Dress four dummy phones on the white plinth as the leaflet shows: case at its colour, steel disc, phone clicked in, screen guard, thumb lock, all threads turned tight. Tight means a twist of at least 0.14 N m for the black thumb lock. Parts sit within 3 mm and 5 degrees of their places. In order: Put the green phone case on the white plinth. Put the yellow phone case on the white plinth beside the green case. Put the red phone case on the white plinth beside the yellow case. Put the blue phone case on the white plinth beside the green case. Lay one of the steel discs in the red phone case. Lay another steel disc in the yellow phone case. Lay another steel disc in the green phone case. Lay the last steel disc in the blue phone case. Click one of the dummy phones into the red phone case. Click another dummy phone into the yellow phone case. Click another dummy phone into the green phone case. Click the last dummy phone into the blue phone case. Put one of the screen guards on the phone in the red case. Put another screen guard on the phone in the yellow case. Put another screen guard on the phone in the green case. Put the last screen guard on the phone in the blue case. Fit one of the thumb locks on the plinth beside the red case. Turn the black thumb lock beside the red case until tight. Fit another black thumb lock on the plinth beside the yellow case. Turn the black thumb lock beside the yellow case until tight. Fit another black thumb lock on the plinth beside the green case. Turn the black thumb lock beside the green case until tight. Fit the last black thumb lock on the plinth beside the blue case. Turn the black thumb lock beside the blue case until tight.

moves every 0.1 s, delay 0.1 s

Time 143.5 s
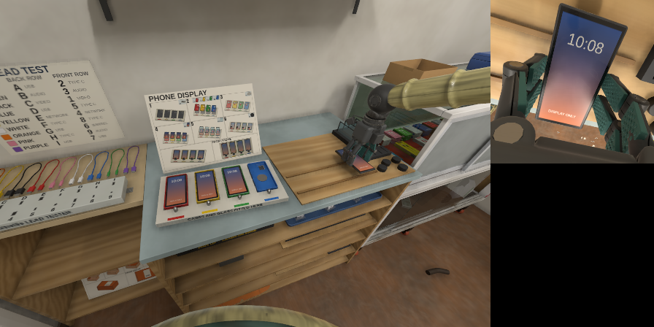C541 R601616396500600500595500530070e645505296

R442500491e475485516
R442499491500501501500e473486517
R442499491500501500500e471486518
R441499492500501500500e469487518
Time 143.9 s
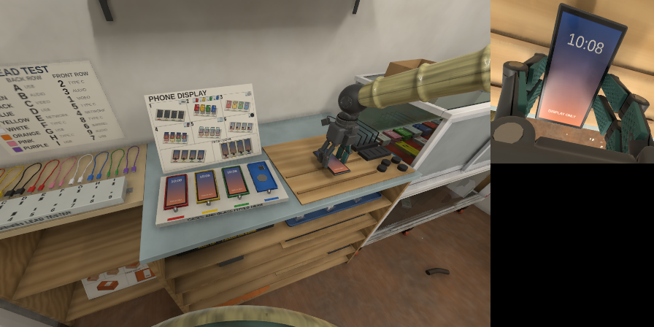C541 R576616392501600500596499528070e632498303

R441500492500501501500e467487518
R441500492500502501500e466488518
R441499492e464489518
R441499491500501500500e463490517
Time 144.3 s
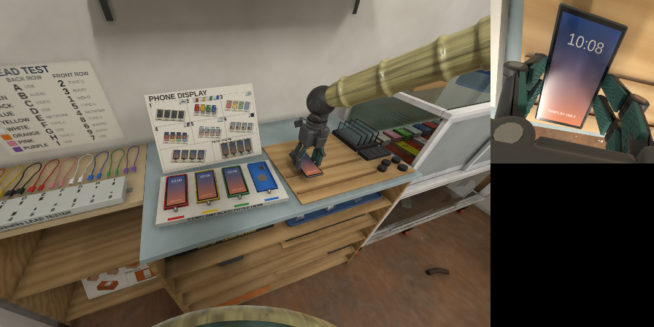C541 R551616389501600500597499526070e617493311

R441499491500501500500e462491517
R442500492500501501500
R446503493500501501500
R452506494500501501500e464497514
